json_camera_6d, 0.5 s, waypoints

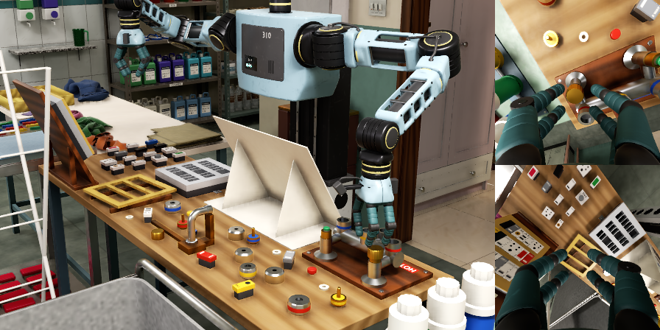R -359 -294 1995, 1 95 31, 99 4 -15, 27, tips 19 -22 131, 19 22 131, -19 22 131, -19 -22 131. L 267 149 1360, 1 95 30, -21 -29 93, 36, tips 18 26 131, 19 -26 131, -19 -26 131, -19 26 131. Base. Camera 684, -1 -95 -31
{"right": {"position": [-0.359, -0.294, 1.995], "rotation": [0.158, -0.306, 0.939, 0.987, 0.038, -0.154], "gripper": 0.027, "thumb": [0.019, -0.022, 0.131], "index": [0.019, 0.022, 0.131], "middle": [-0.019, 0.022, 0.131], "ring": [-0.019, -0.022, 0.131]}, "left": {"position": [0.267, 0.149, 1.360], "rotation": [-0.978, 0.070, -0.194, -0.206, -0.291, 0.934], "gripper": 0.036, "thumb": [0.018, 0.026, 0.131], "index": [0.019, -0.026, 0.131], "middle": [-0.019, -0.026, 0.131], "ring": [-0.019, 0.026, 0.131]}, "base": [0.000, 0.000, 0.000]}

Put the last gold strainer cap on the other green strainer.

{"right": {"position": [-0.359, -0.294, 1.995], "rotation": [0.158, -0.306, 0.939, 0.987, 0.037, -0.154], "gripper": 0.027, "thumb": [0.019, -0.022, 0.131], "index": [0.019, 0.022, 0.131], "middle": [-0.019, 0.022, 0.131], "ring": [-0.019, -0.022, 0.131]}, "left": {"position": [0.168, 0.110, 1.397], "rotation": [-0.700, 0.219, -0.680, -0.715, -0.211, 0.667], "gripper": 0.045, "thumb": [0.018, 0.030, 0.131], "index": [0.019, -0.031, 0.131], "middle": [-0.019, -0.030, 0.131], "ring": [-0.019, 0.031, 0.131]}, "base": [0.000, 0.000, 0.000]}
